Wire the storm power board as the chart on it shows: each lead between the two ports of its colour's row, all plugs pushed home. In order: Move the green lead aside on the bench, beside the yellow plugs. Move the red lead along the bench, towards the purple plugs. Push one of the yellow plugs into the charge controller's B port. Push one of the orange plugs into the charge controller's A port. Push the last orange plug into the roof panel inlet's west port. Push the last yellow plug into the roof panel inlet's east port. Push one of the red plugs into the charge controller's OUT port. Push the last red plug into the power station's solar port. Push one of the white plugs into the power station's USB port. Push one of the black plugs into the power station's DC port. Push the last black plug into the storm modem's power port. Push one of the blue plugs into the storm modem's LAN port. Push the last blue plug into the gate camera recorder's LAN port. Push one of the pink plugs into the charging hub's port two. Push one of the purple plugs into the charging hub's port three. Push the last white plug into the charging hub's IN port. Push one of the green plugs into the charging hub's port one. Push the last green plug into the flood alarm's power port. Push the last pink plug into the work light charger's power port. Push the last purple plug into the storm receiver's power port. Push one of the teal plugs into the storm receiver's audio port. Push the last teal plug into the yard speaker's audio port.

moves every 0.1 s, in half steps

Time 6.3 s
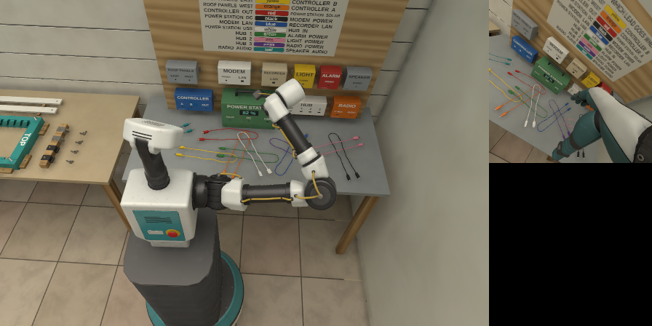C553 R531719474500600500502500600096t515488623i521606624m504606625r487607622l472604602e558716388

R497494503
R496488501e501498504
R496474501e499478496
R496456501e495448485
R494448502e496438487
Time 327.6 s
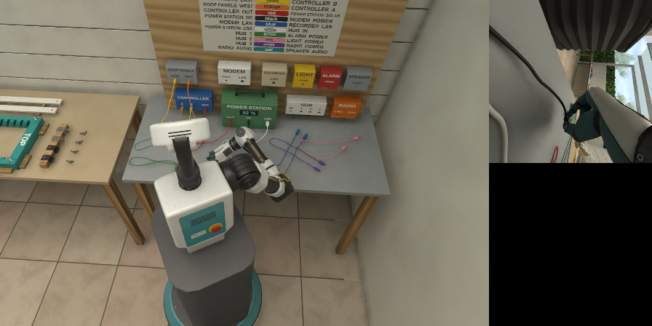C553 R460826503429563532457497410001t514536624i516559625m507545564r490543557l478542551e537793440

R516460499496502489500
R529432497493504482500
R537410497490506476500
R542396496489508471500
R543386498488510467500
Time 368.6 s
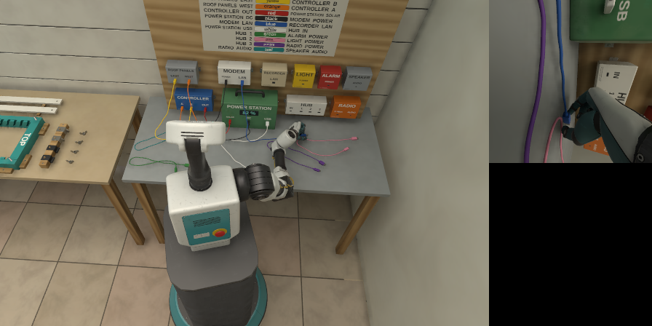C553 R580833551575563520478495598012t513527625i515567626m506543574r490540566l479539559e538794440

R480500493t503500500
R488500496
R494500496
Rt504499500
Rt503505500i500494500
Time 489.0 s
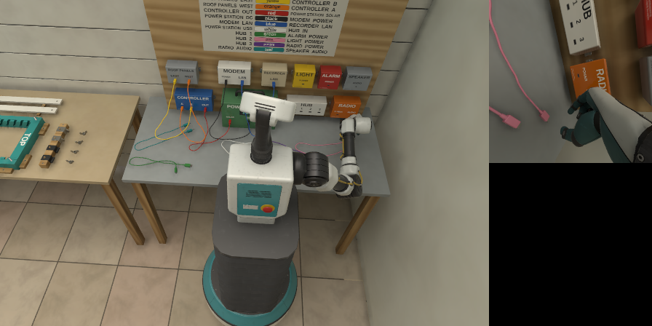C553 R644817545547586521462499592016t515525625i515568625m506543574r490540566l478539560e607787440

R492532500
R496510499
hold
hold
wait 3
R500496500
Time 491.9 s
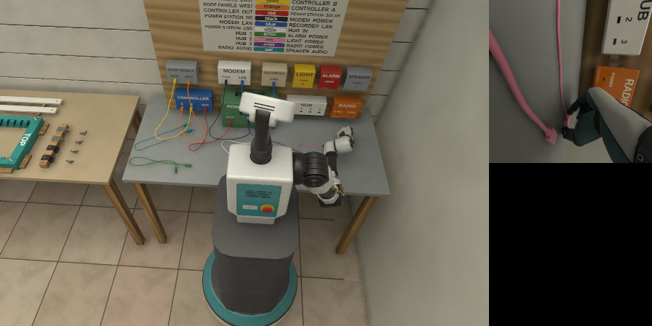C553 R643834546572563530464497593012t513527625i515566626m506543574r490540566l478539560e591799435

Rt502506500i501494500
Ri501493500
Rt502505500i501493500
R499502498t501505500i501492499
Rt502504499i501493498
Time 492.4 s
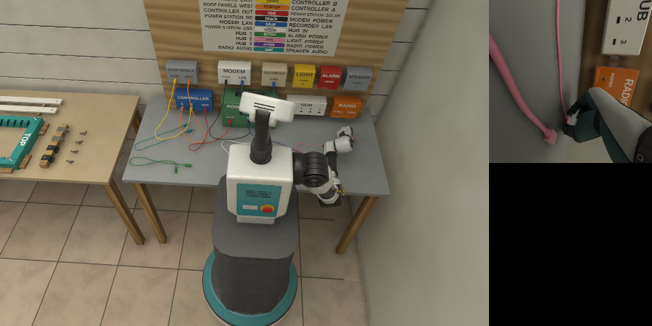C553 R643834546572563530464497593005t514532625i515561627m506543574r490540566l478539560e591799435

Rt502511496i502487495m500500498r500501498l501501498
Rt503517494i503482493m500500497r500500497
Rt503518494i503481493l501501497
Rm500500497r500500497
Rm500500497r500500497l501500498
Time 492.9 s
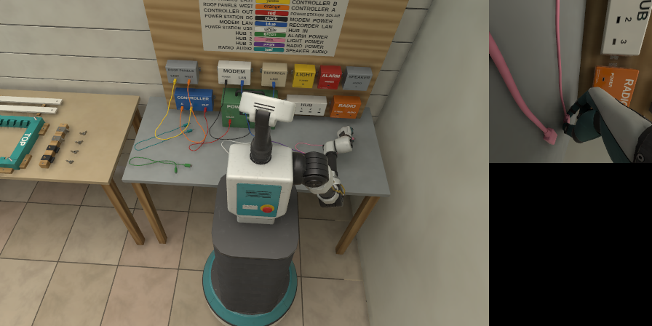C553 R643834546572563530464497593003t514534624i515560626m506544571r490540562l479540557e591799435

Rm500500497l500500498
Rm500500497r500500497l500500498
hold
R499500498m500500497r500501497l500501498
R499492498
R499482498m500500497r500501498l500501498
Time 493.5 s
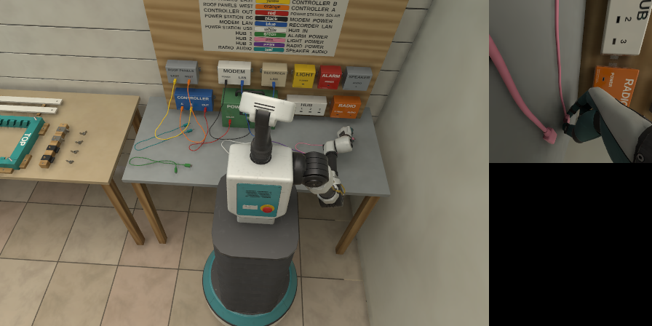C553 R643834546572563529464497593003t514533624i515560626m506544566r490541558l478541553e591799435

R504474499t502515495i503484494m500500497r500501498l500501498
R507468502t502510497i502489496
R514464504t501508498i501491497m500501498r500501499
R517462507r500501500
R512472505m500501500
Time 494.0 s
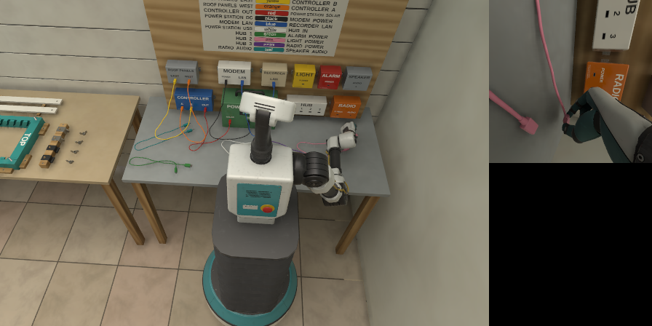C553 R646826547572563529464497593005t514532624i516560626m506545563r490542556l478542551e595797436

R504488501
hold
hold
hold
R486470502500494500500
R470442505499486498500
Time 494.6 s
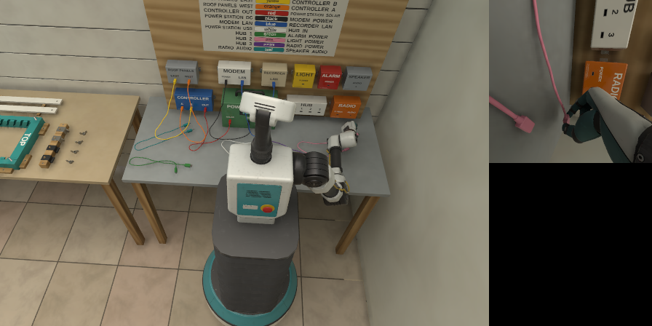C553 R646825547571563530463497593005t514532625i516560626m506545563r490542557l478542551e596796436

R448422508499472498500t501510497
R427422508496460501500t501509497
R409428505494450500500t501511497i502489497
R398438500494444500500t501512496i502487496
R392458496492438500500t502514496i503486495r499501499
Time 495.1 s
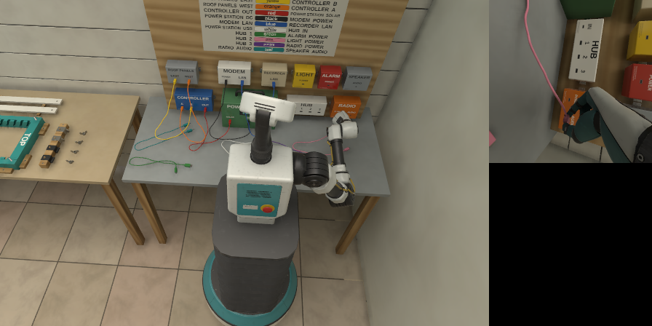C553 R627807550558564551434500575005t514533624i516560626m506545563r490542557l478542551e601794433

R396476494492438502500t502516495i503484494
R399490498492436502500t503517495i503483494
R402496501497438503500t503518494i502482493
R403502505499438504500
R411512509502440506500
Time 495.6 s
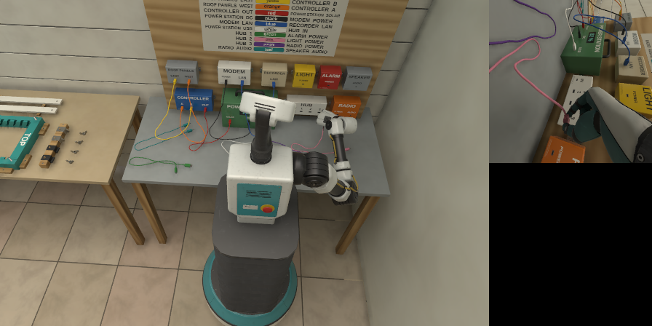C553 R601805550525566570405502531004t514533624i516559626m506545563r489543556l478542551e603792435

R427526527504448505500
R448532548504462505500
R466528559504476505500
R481518554
R492508534500496500500
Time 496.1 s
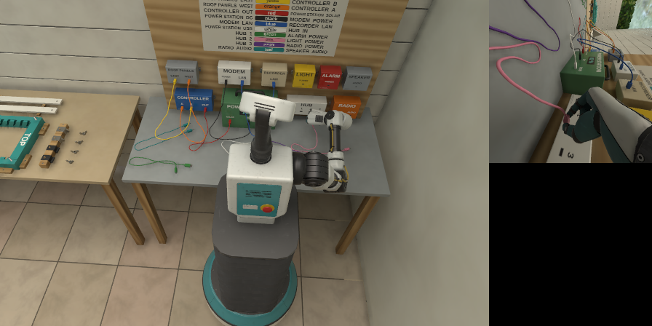C553 R588812561501565576400498502004t514533624i516559626m506545563r489543556l478542551e595792450

hold
Rt502512496i502487496m500500499
Rt502508498i502492498
R497496499t502509498
Ri501491497m500500501
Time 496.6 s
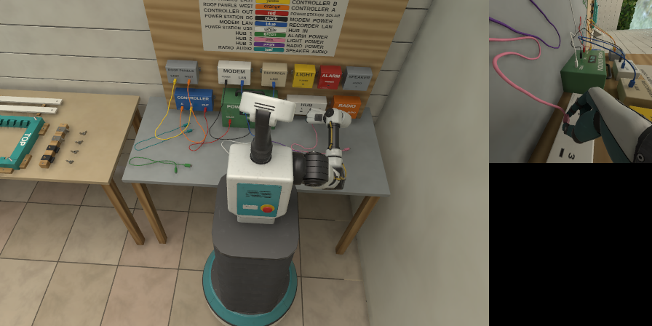C553 R588812563501565576400499502005t514533624i516560626m506545562r489543556l478542551e593791452

hold
hold
R497496505502504499500
R495496510506508498500
R493496512
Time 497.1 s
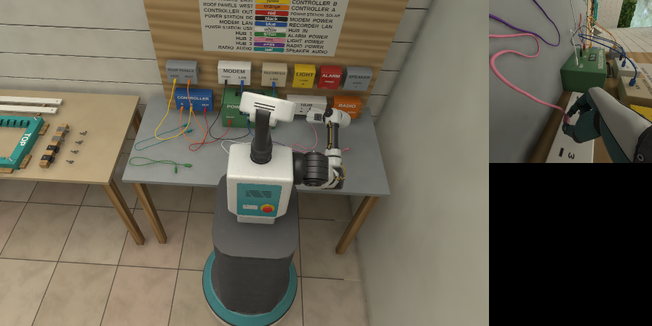C553 R588812564503564577400499504005t514532625i516560626m507545563r489543556l478542551e592792452

R495496510
R499496509
hold
hold
hold
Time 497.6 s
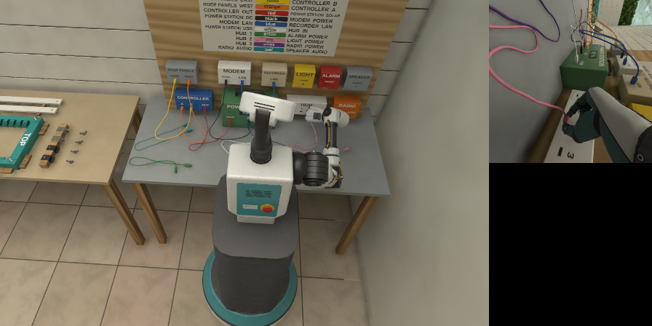C553 R587812566504563577400499505005t514532625i516560626m507545563r489543556l478542551e591791454

R501496497499498503500
R503494497499498504500
R503494501499498504500
R499498504
R498498507
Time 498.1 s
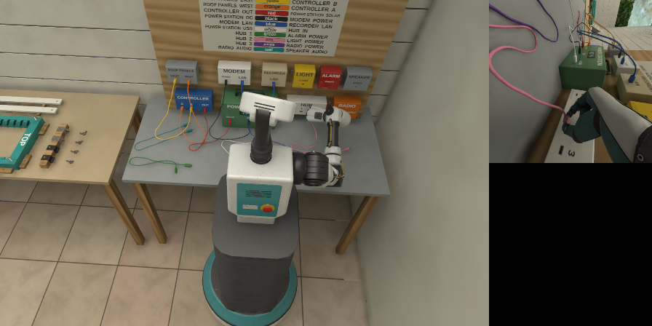C553 R588812567501564577400497504005t514532625i516560626m507545563r489543556l478542551e592790455

R498496507
R498494507500498500500
R499496509500496500500
R500496508500496500500
R500496508500496500500
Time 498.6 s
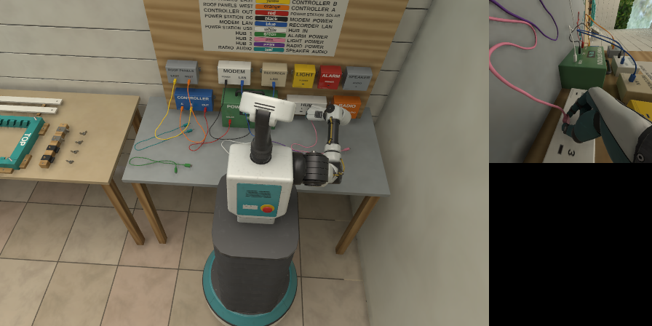C553 R588812569499564577400496502005t515532625i516559626m507545563r489543556l478542551e592789458

Rt500511496i502490497
Rt500513496i502488497
Rt500515495i502486495
Rt500516495i502484494
Rt501517494i503482493
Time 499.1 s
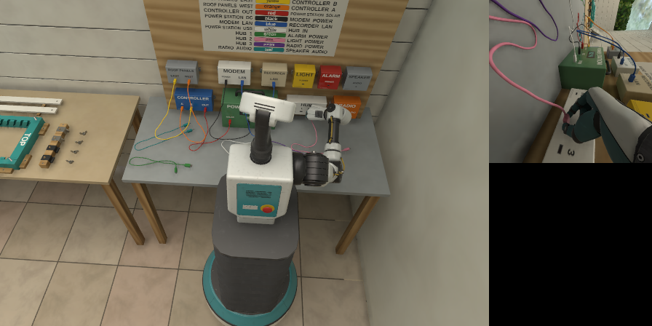C553 R588812569498564577400496501004t515533624i516559626m507545563r489543556l478542551e592788459

Rt501518494m500500499
R499496504499500498500t502526489i505475489m500499500
R499494509499498498500t503532486i505469485
R499494511i506469484
R500496515500498500500m500501500
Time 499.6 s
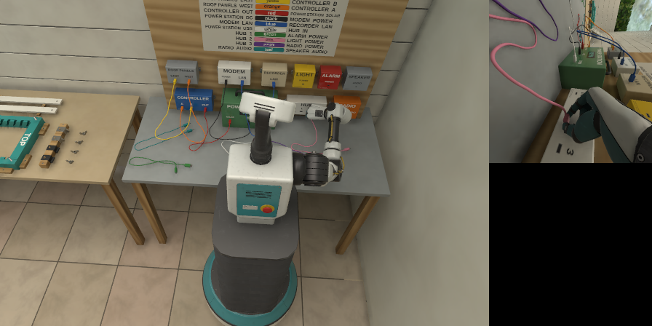C553 R589812569498565576400497500003t515534624i516559626m507544563r489543556l478542551e591787460

R499498517500498500500
R500496521
R500496521
hold
R500496513502500499500
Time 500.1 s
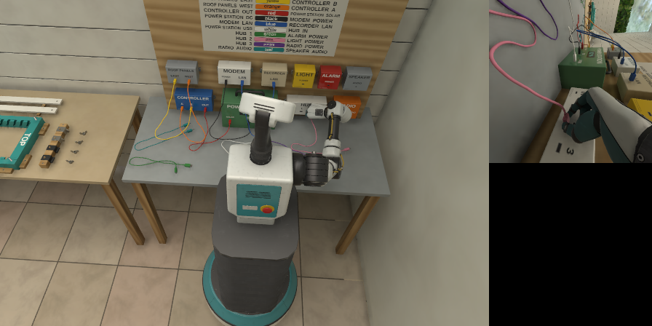C553 R588812571497565576400496499003t516534624i516559626m507545563r489543556l478542551e591785463

hold
hold
R499500503500500500500
hold
hold
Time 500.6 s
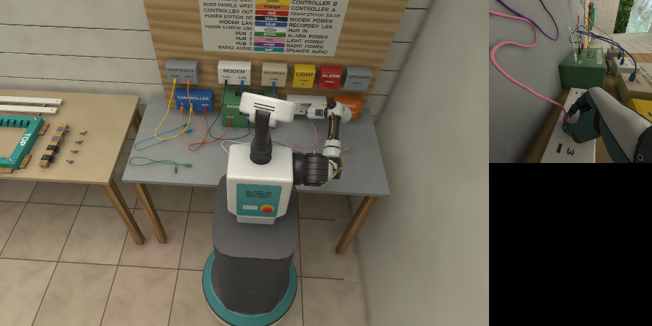C553 R588812571496565576400496498003t516534624i516559626m507545563r489543556l478542551e591786462

hold
hold
R498498501
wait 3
R498496499t501531486i506468484
hold
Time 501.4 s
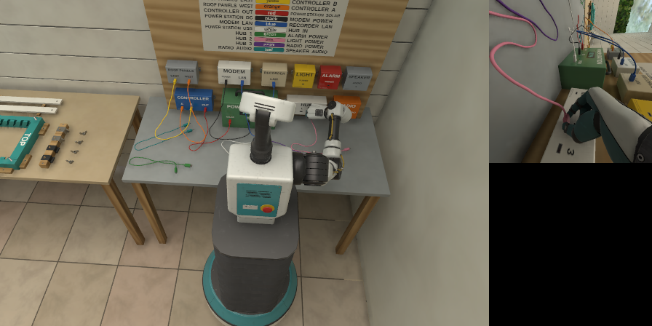C553 R588812571496565576400496498003t515534624i516559626m507545563r489543556l478542551e591786462

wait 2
Rt501527489i505472487
Rt500512496i502488496
Rt500499500i500501500
Rt500497500i500503500
Rt500496500i499504500
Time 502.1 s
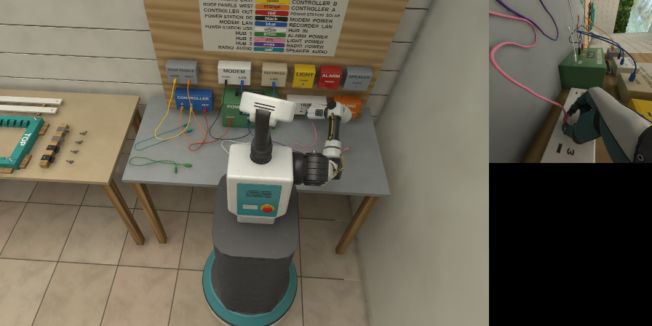C553 R588812571496565576400496498006t515532624i516562626m507545563r489543556l478542551e591786462

Rt500492500i499508499m500498503r500498503l501498502
Rt500493500m500500504r501497504l501498503
Rt500496500i499504499m500499507r500498507l501498506
Ri500501500m500500504r500499505
R501488489
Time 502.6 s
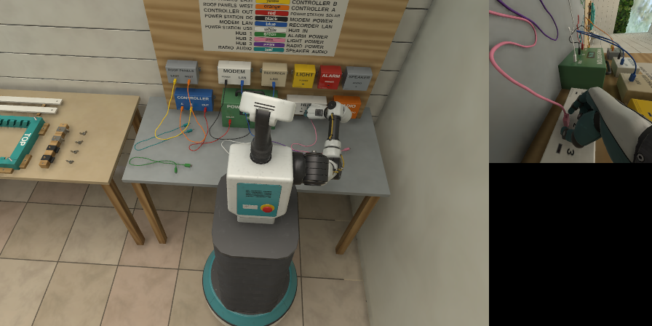C553 R588812571496565576400496498017t515525624i515569625m507544569r490540563l479539557e591786462

R503476476501502498500m500500502r500500502l500500502
R502462451501504498500i500499500r500500502l500500502
R499454427499506498500m500500502r500500502
R501456414491518499500m499500502r500500502
R508464416485532498500m499500502
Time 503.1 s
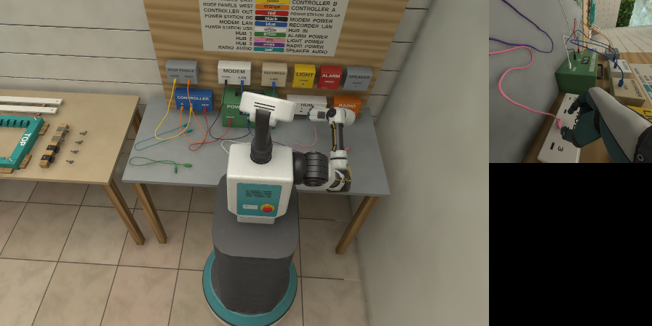C553 R590803556504568574400498507016t515525624i515569625m506544572r490540566l478539559e599790448

R517476432484546501500m500500502
R524484449484554503500m500500502
R527490458487558504500
R529490460489560504500
R533490458491562505500
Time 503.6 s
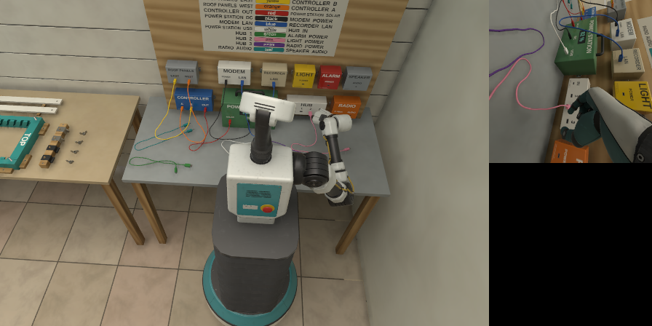C553 R598801542533576556415499552016t515525624i515569625m506544574r490540566l478539559e600794434

R535490458492560507500
R536492455494560506500
R536492455495560506500
R533492456497558505500
R529492460497552505500
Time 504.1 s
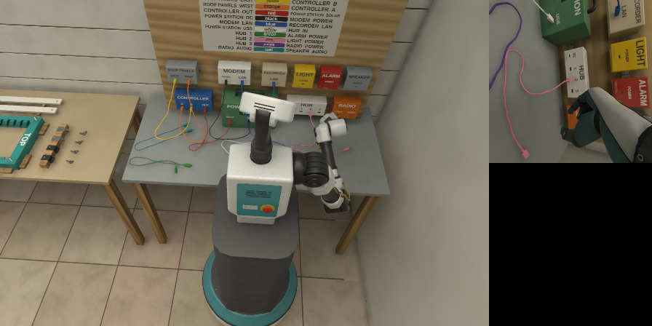C553 R607799532550580533447498585016t515525624i515569625m506544574r490540566l478539559e596798428

R524494468499542504500
R519494473501534504500
R511496482501522502500
hold
hold
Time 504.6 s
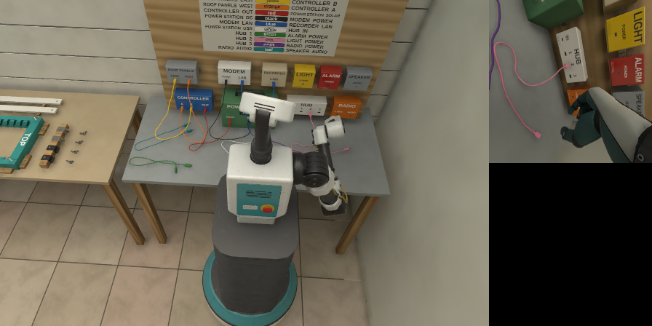C553 R612799525554582520470496595016t515525624i515569625m506544574r490540566l478539559e593800426

hold
hold
R498498501
R496500501
hold
hold
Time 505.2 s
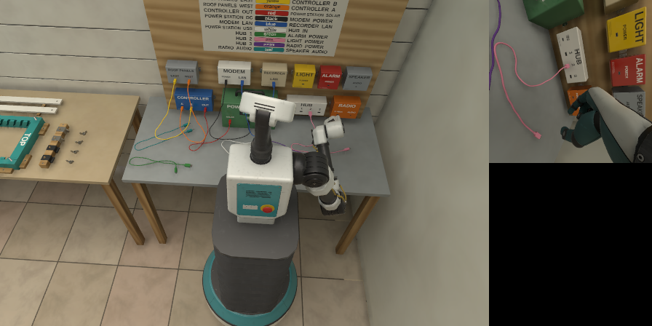C553 R611799526554582520470496595016t515525624i515569625m506544574r490540566l478539559e592800427

hold
B499501503
B496506515
B490513533
B483520550
B479524561
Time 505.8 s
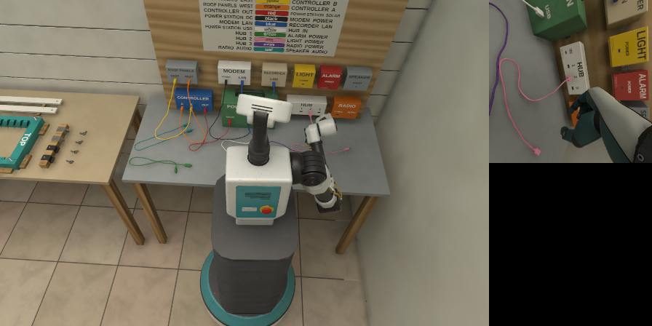C553 R602800530552582523464497593016t515525624i515569625m506544574r490540566l478539559e586800430

B479525564
B481524559
B485519547
B491511529
hold
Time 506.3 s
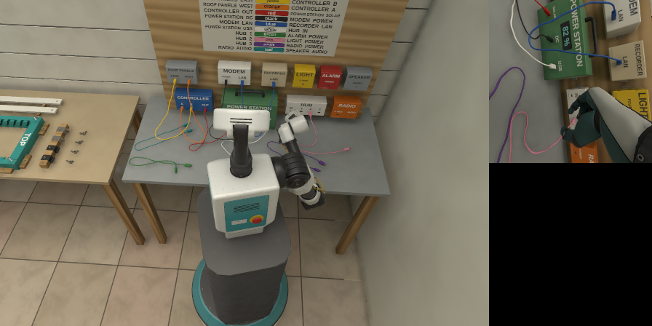C553 R564799535547582534446496584016t515525624i515569625m506544574r490540566l479539559e572800435

hold
hold
hold
hold
hold
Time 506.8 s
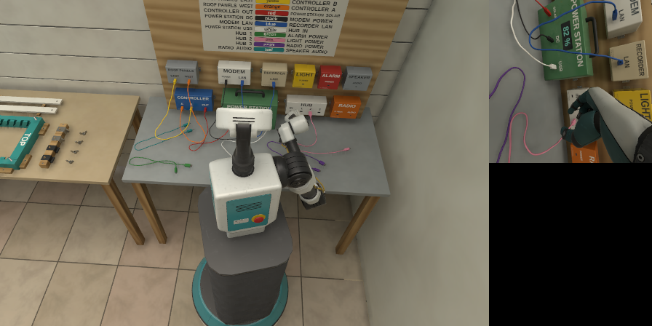C553 R565799535547582533446496584016t515525624i515569625m506544574r490540566l479539559e572800435

hold
hold
hold
hold
R510498490498512500500
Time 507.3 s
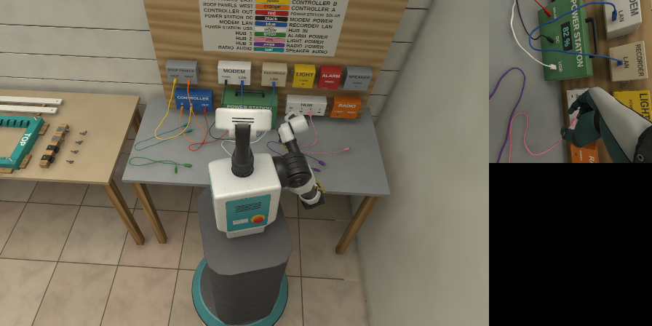C553 R565799535547582533446496584016t515525624i515569625m506544574r490540566l478539559e572800435

R521500479498526502500
R535500469496538504500
R543502462496546504500
R549504458496552504500
R550508456498556504500
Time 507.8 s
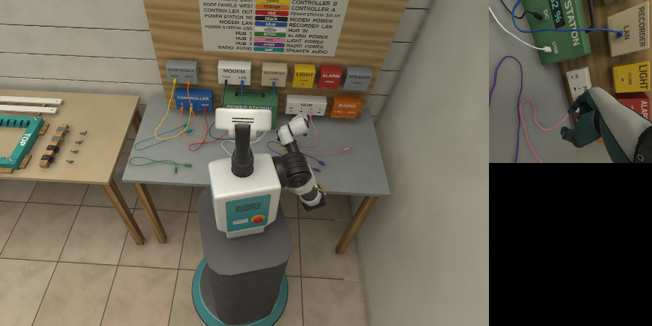C553 R573800528551584518471498596016t515525624i515569625m506544574r490540566l479539559e573800432

R552510456498558504500
R550512456498558504500
R550518456498560504500
R551522458500560502500
R549526460500558500500
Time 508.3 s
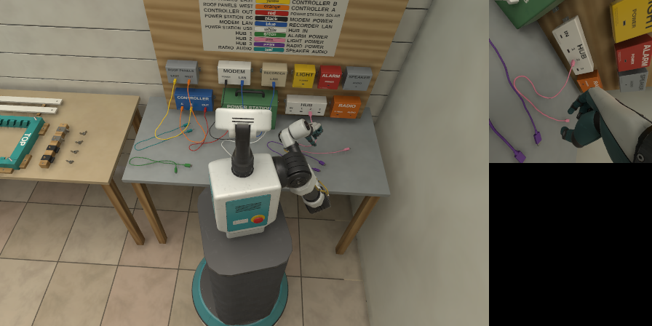C553 R587805515549587488526498597016t515525624i515569625m506544574r490540566l479539559e576799430

R547530462500556500500
R543540468500550500500
R537548475500544498500
R523554481500530498500
R512552488502518498500
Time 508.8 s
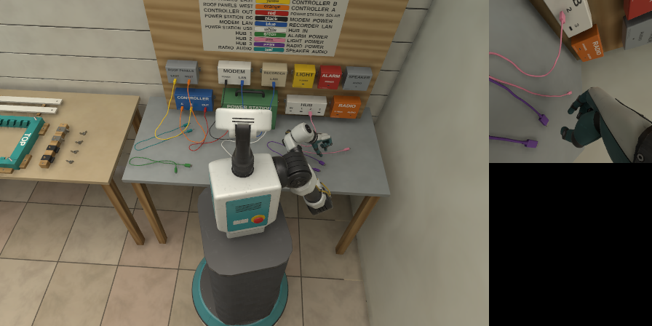C553 R597814508541587471561498580016t515525624i515569625m506544574r490540566l478539559e577799428

R502532494
R498510498500502500500
R498498500
hold
hold
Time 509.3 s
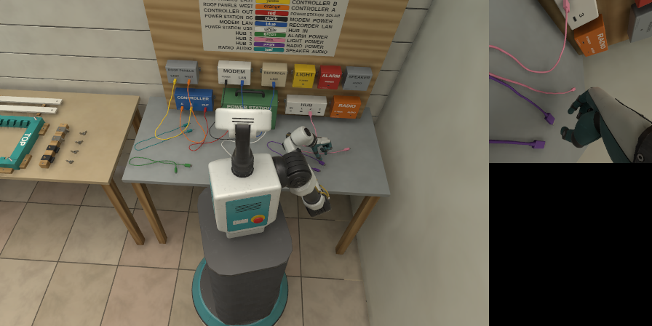C553 R598821507539587469565498576016t515525624i515569625m506544574r490540566l479539559e576800427

hold
R498506502496502492500
R496514502490502486500
R494518504485504484500
R494518504485504484500
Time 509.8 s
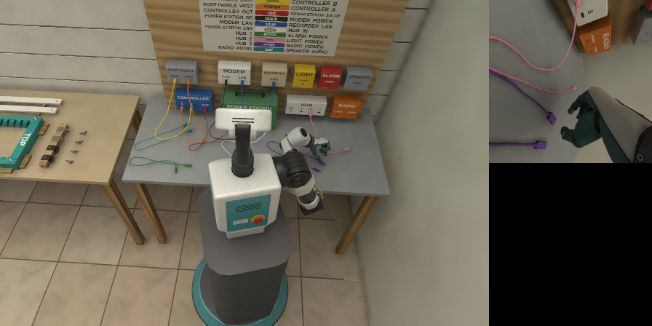C553 R598823507545582464566498575016t515525624i515569625m506544574r490540566l479539559e570802429

R494520504487502482500
R496522500487500482500
R496522500487500484500
R496524500485500485500
R496526502485500485500
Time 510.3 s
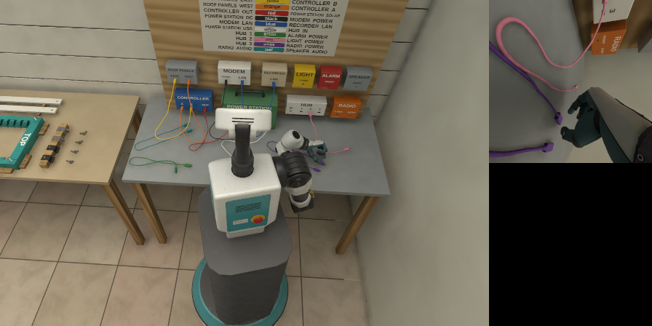C553 R597829507556568453566497575016t515525624i515569625m506544574r490540566l479539559e561804432

R496528502487500484500
R498526500492500490500
R498520498
R500510498
hold
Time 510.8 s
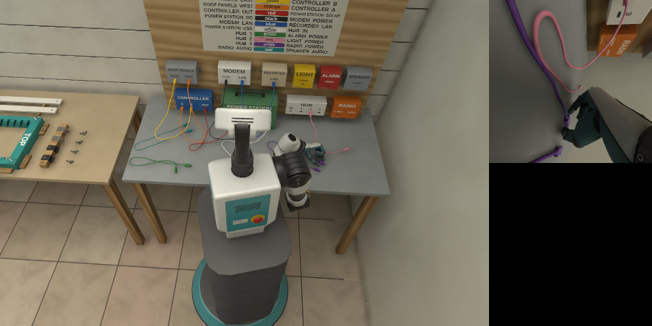C553 R597834507560563450566497575016t513525624i515569625m506544574r490540566l479539559e557805434

Rt502502500i500497500
Rt503507499i501493499m500500498r500500498l500500499
Rt503513497i502487497m500500497r500500497l501500497
Rt504517496i503483495m500500497
R498502498t503514497m500500497r500500497
Ri502488496m500500497r500500497l501501498
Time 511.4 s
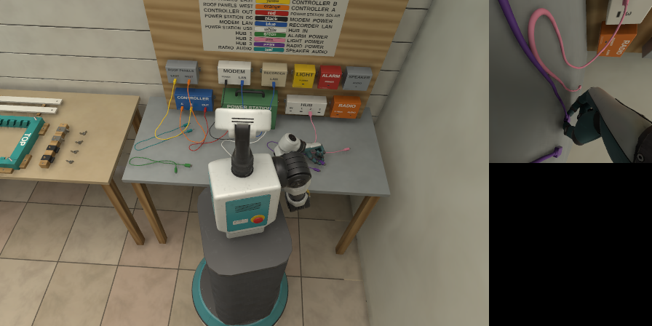C553 R598834508560563450566497575003t514534622i516562624m506543571r490540563l479539557e557805434

Rm500500497l501500498
Rt502510497i502487496m500500497r500500497l500500498
Ri502486496m500500497l500500498
R498500498
R498492496t502511497m500500497r500501497l500501498
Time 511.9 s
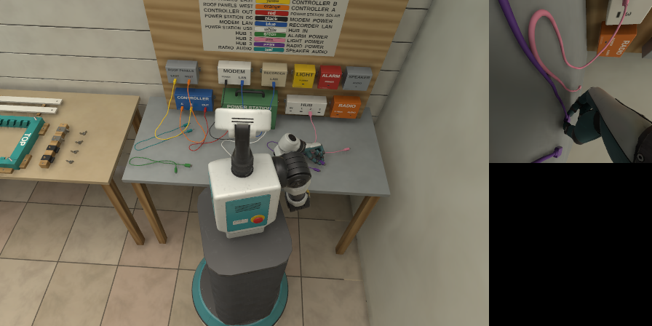C553 R597834508560563450566497575003t514534623i516561624m506544566r490540559l479540553e557805434

R500484496
R502474494t502510497i502489497m500501498
R506470492t502506499i501495499m500501498r500501499l500501499
R510466488t501504499i500496499m500501499
R514464486r500502499
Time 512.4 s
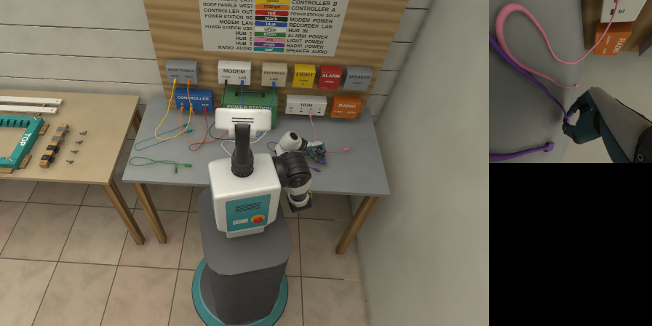C553 R599829506559563450566498575005t515533624i516561625m506545563r490541557l478541551e559805433

R510474490m500500501
R504488494t500506499i501494499
hold
hold
Rt501507498i501493498
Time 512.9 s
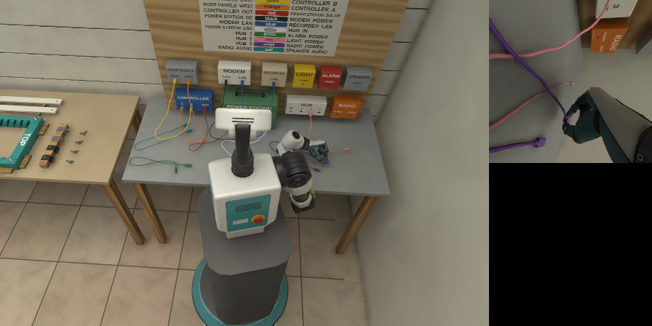C553 R600826505559563450566498575005t514533624i516561625m506545563r490543556l478541551e562804432

R496480502500496500500
R490454506500488500500
R483428515500474502500
R475418523498458506500
R467420531498446508500
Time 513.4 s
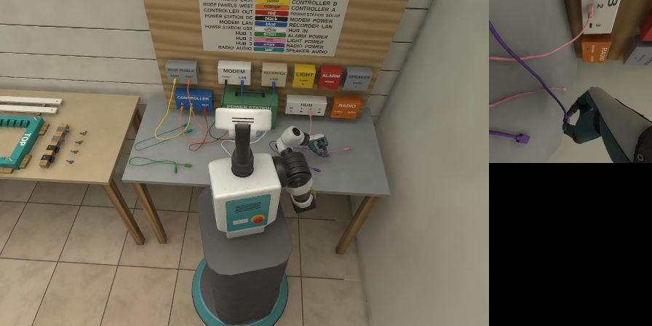C553 R598815508566564460553499585004t515533624i516561625m506545563r490543556l478541551e563804432

R463432539496442506500t500508498i501492498
R462446547496440506500t500510497i501490497
R460456553496438506500t501511497i502488497
R458464556498438504500t501513496i502486495m500500499
R456474554498438504500t502514496i503485495
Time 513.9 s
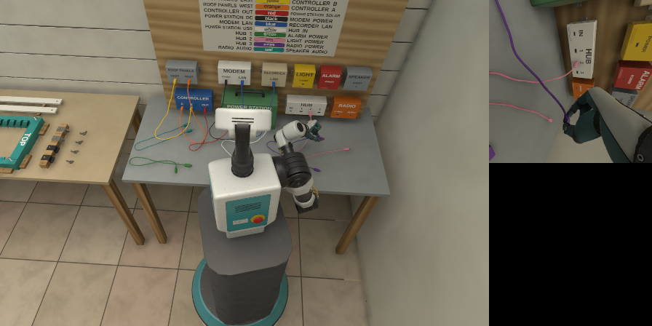C553 R589802522574567495503504600004t514534624i516561625m506545563r490543556l478541551e566803432

R456480554498440504500t502516495i502484494
R458486548498446502500
R463488541498454502500
R467492533498462502500
R477492523500474502500
